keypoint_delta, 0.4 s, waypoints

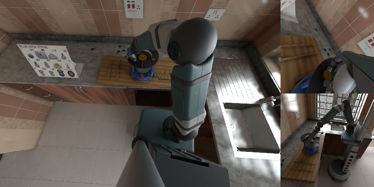R -65 579 537, 4 100 -3, -45 5 89, 7, tips 11 30 107, 19 61 107, 6 45 63. Base. Head 12 67. Camera 832, 0 92 39, 100 0 0

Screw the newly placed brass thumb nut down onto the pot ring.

R517501504453499495469498485t510518490i502482490m500500500 B500500500
